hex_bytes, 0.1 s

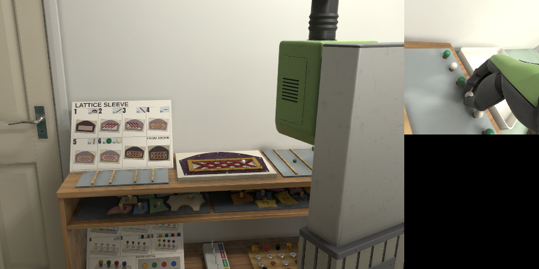R 537 517 1510, 4 100 2, 73 -4 68, 8, tips 16 35 125, 24 58 125, 6 59 126, -10 41 61. Base. Camera 548, 0 27 96, 100 0 0

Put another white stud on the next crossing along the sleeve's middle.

8008017F3800800800FFF800800800800800800800800800800800800800800800
